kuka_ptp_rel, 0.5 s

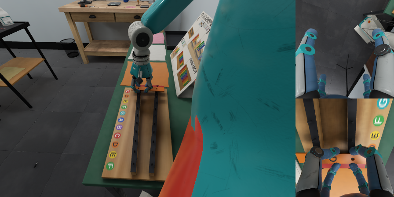R joints 42 71 -84 99 68 -50 62, 347 -424 66, 0 -1 -100, 95 -30 1, 31, tips 0 -22 122, 22 0 122, 0 22 121, -22 0 121. L joints 89 60 -59 88 -79 107 -41, 485 271 508, 0 -1 -100, 0 -100 1, 126, tips 0 73 123, 73 0 123, 0 -73 123, -73 0 123. Torso joints 647. Base. Head -60 45. Camera 117 -71 424, 35 -61 -71, -87 -50 0

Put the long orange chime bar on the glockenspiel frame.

R: PTP_REL {A1 -0.71, A2 -1.17, A3 -0.12, A4 -1.65, A5 -0.41, A6 0.76, A7 -0.32}
R: GRIP(16.2)
R: SET_index({index_x 0.4, index_y 1.0, index_z 0.4})
R: SET_middle({middle_x 0.5, middle_y 0.7, middle_z 1.3})
R: SET_ring({ring_x 1.0, ring_y 1.0, ring_z -1.0})
